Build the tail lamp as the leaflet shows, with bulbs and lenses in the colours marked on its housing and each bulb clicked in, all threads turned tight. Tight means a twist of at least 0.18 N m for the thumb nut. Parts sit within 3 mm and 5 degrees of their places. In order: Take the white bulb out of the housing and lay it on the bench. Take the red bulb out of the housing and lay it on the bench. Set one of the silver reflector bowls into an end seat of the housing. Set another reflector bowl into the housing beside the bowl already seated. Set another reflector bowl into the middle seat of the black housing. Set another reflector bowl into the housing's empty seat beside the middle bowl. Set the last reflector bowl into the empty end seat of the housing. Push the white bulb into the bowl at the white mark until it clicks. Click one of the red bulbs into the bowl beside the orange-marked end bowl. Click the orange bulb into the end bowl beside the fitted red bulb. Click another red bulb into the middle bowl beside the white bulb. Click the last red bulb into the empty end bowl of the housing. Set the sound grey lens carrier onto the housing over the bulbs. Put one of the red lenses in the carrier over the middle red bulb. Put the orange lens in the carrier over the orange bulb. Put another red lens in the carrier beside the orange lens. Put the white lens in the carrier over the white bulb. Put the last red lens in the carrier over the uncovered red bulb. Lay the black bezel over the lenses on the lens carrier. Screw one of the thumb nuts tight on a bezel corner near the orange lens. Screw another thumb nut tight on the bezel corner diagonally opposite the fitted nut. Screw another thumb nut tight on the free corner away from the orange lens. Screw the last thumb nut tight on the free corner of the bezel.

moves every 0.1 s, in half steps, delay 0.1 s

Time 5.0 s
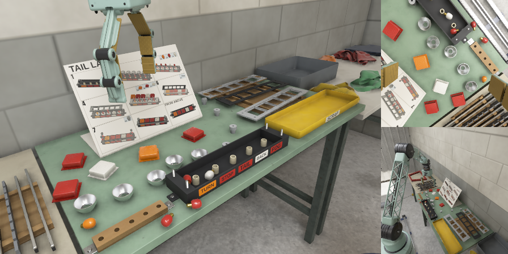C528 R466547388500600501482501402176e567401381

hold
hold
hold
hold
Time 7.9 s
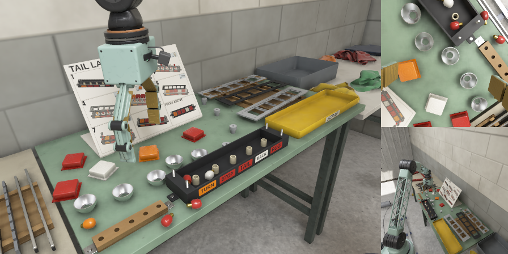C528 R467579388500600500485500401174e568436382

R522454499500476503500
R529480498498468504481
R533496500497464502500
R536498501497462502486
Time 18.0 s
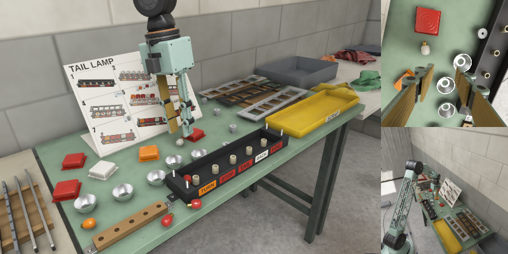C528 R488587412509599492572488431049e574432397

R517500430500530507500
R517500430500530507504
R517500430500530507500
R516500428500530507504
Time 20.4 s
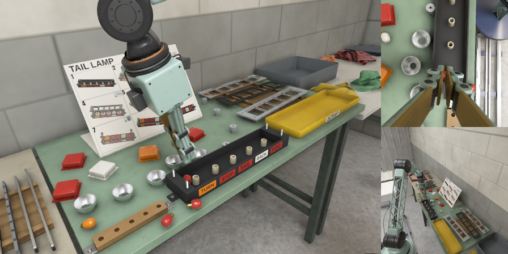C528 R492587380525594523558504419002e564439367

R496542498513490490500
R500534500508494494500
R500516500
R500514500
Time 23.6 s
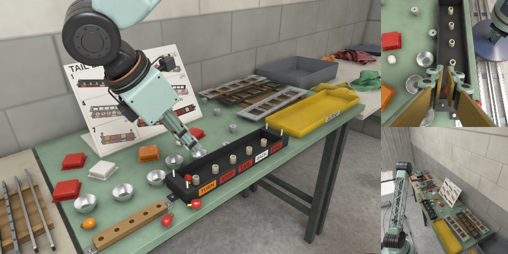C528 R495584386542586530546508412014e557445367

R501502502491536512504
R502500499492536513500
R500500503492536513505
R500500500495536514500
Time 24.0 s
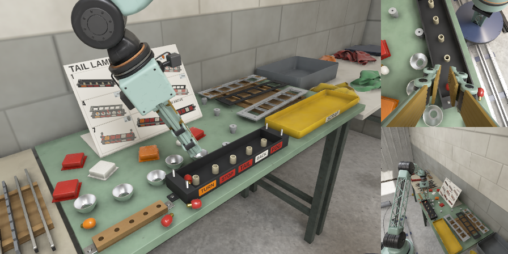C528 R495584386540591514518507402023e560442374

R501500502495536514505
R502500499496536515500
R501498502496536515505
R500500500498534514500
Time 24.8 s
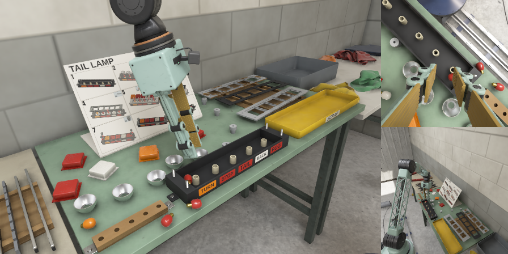C528 R496585386522597496466504406042e571433382

R500500500504534515504
R501498502504534515500
R501500502505534514505
R501498502505534514500
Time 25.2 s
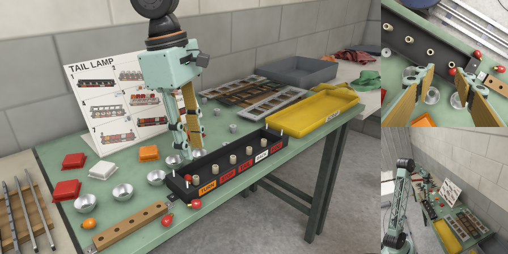C528 R496585386511599495444502417051e578428383

R500500500506534515505
R500504500508534514500
R501512502508532511500
R498530501506526508500
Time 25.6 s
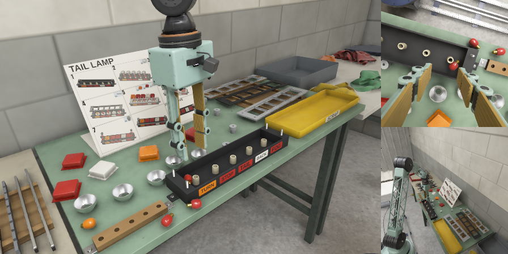C528 R496586387502600498427501431057e583424382

R501542502505518506500
R500534500
R500514500501502502503
R500500500
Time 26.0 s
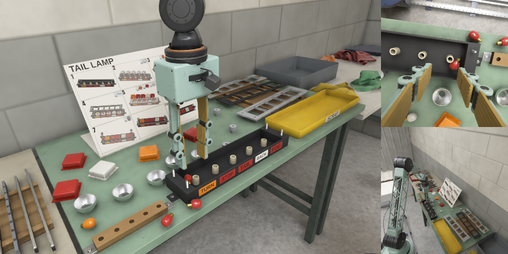C528 R496592387500600500422500438057e581426381

hold
hold
hold
R500476500500494497497
R499454498501488494500
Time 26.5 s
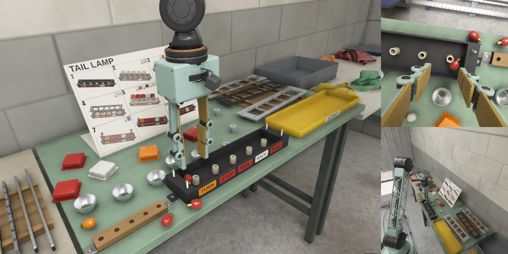C528 R496592387500600500422500437059e582425381

R499454496500480490500
R498478494500476487492
R498496494502472486500
R500500493502470486496
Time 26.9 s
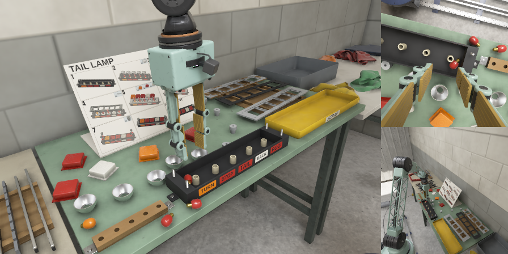C528 R496584386506600501432505427048e581426380

R500500493502470486500
R498502494502470486496
R498500494503470488500
R498502494506470488495
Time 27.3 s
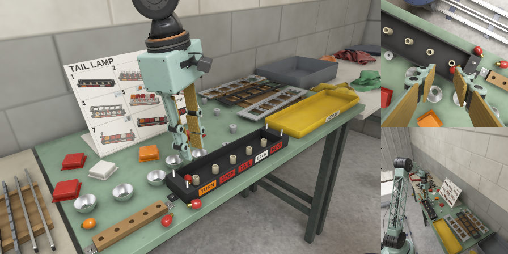C528 R495584384516599505453512412040e576429378

R500502493506468488500
R500500493506468488496
R498500494506470488500
R498500491507470490496
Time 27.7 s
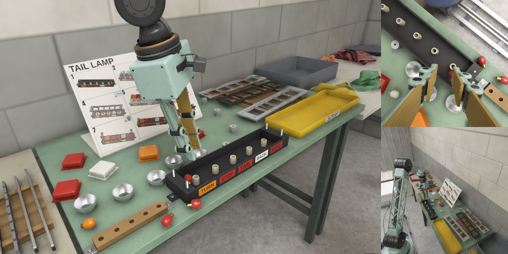C528 R495584383521597513473518405031e572432373

R498500494509468488500
R498498494509468488495
R498502494510470490500
R498502494508470491496
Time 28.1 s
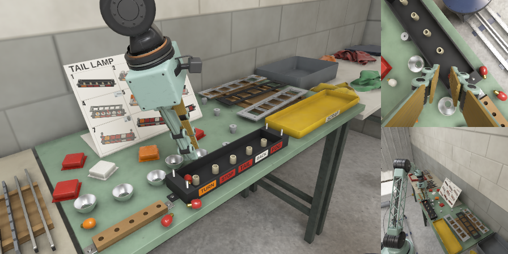C528 R495584382525594524499526403022e569435368

R498500494510468493500
R498500494511468492496
R500500493511468492500
R498500494511468492496
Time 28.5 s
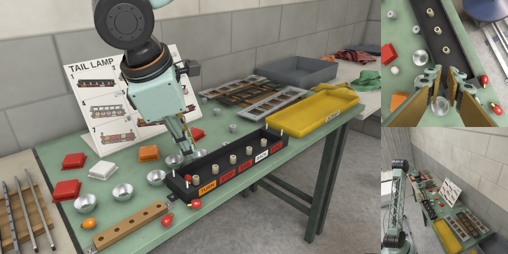C528 R495584381524591535520531407014e568436362

R499498496512468493500
R498500494512466496500
R498500494512466496500
R497500492512466496490
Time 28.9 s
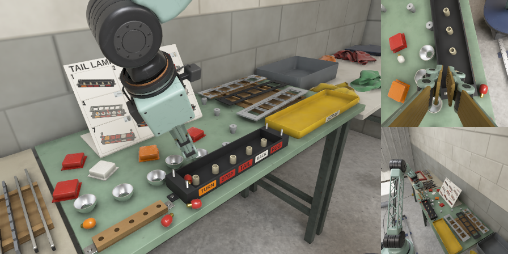C528 R494585379518587547543536417010e569436356

R497508492512468496500
R498520494512470496500
R499540496509476498500
R499554498504486499500
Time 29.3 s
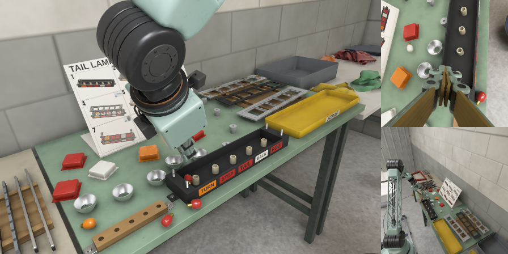C528 R494587378509582557561541432000e569437350

R500540500503494500500
R500518500
R502512499
R500524500
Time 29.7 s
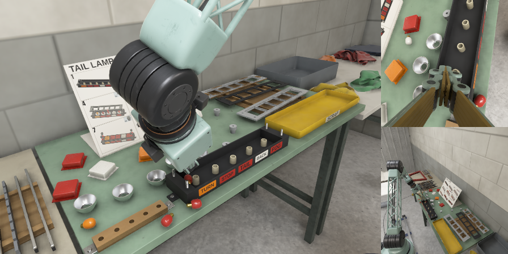C528 R494594378506580559564542436000e566440348

R500528500
R500520500
R501512504
R503506510
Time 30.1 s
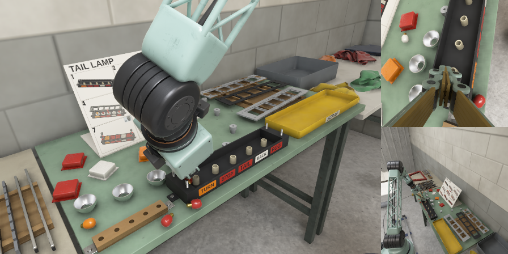C528 R494599378506581559564542435000e564442348

R504500512
R505500514
R505502514
R505504514
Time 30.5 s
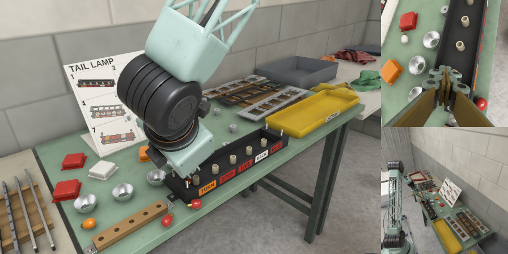C528 R494599380506581559564542435000e564441349

R503504508
R502504503
hold
hold
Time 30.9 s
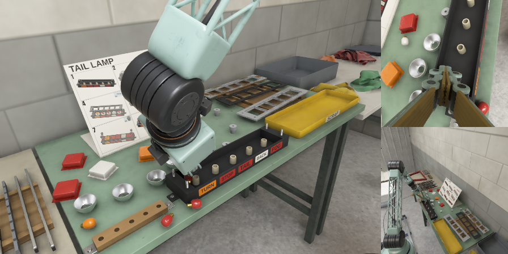C528 R495599382506581558564542435000e564441350

R502504506
R504504512
R504504515
R504504512
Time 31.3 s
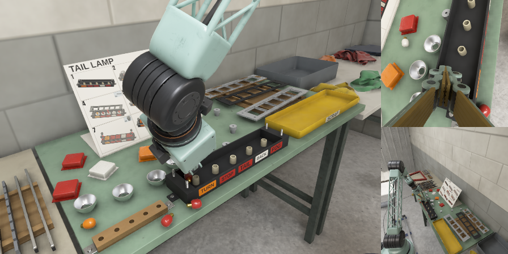C528 R495599383506581559564542435000e565440351

R502504509
R501502504
R500492500
R499480498
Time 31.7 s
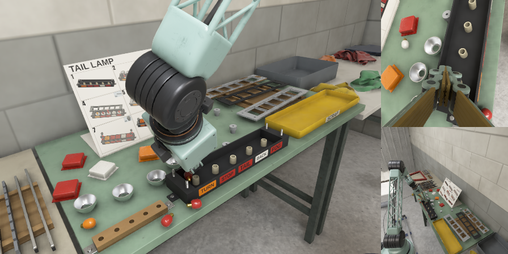C528 R496599384506581559564542435000e565440352

R499458496
R499442498500502500500
R502440499496512501500
R501452502491522502510
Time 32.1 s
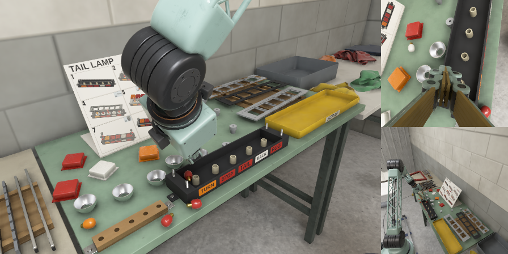C528 R496588384507582557562542433000e570435353

R500472503488528501508
R500490503490532503511
R498502501490532503500
R498502501490532503508
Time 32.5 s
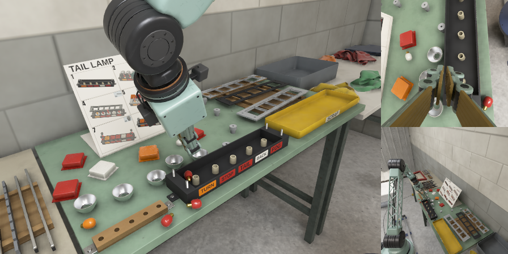C528 R496585384517586548545537418011e570435358

R500502503491532504500
R498502501489532506504
R501500502489532506500
R500500503490530507504
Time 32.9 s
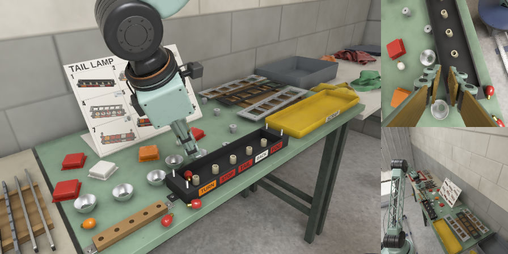C528 R496585384523590537523532408018e568436364

R498500501490530507500
R498500501489530508503
R498500501490532510500
R501500502490532510504
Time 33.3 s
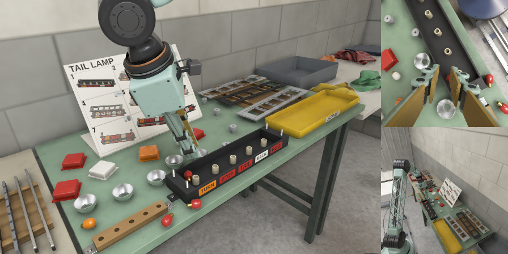C528 R495585385525593526500526404025e569435369

R500500500492530509500
R500500503492530509504
R498500501493530510500
R498500501494530512504
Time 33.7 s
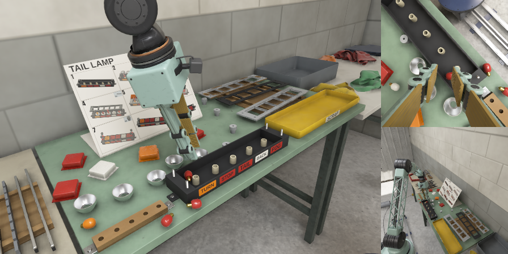C528 R495585385523596515478521405033e570433374

R498500501494530512500
R498500501494528512503
R498500501494528512500
R500500503494530512504
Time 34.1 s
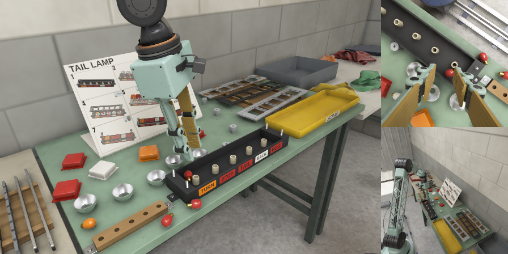C528 R495585385517598508456514411039e574430377

R500498503494530512500
R498500501495528514504
R498500501498528514500
R498500501500528513504
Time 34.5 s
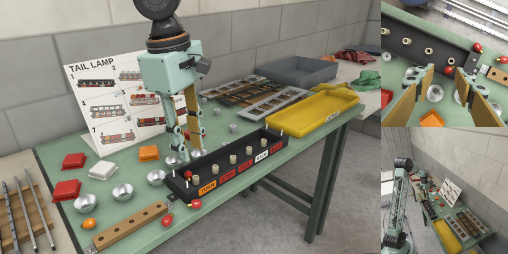C528 R495585385509600502437507422047e579427380

R498502501498528511500
R500510500498526511500
R500530503500520510500
R500542500500514507500
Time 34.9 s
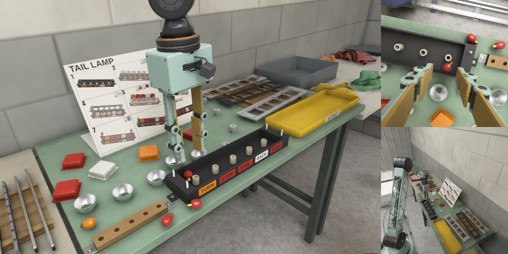C528 R495588386502600500424501435051e582425380

R500534500
hold
hold
hold
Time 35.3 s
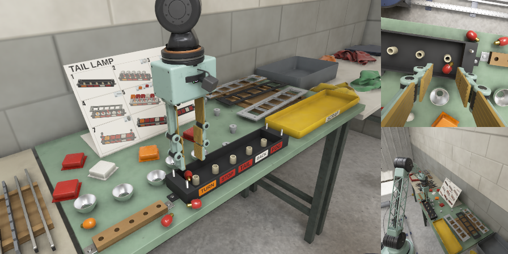C528 R495592386500600500422500437051e580426381

R503502498493500508494
R509500498486500515483
R513498500483500523500
R513498500479500526479
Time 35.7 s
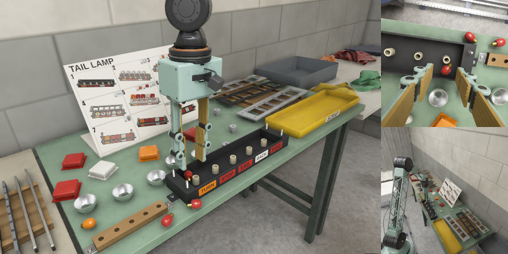C528 R496592385491599493423489438039e585423383

R510506500483500520500
R506514501488500514500
R499522496
R495526496
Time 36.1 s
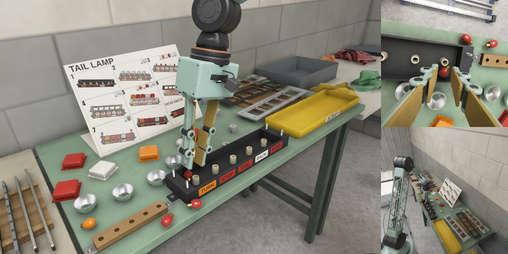C528 R497595385480597484425475439030e588422387

R495526496500500500500
R496522498
R498516497
R496516495
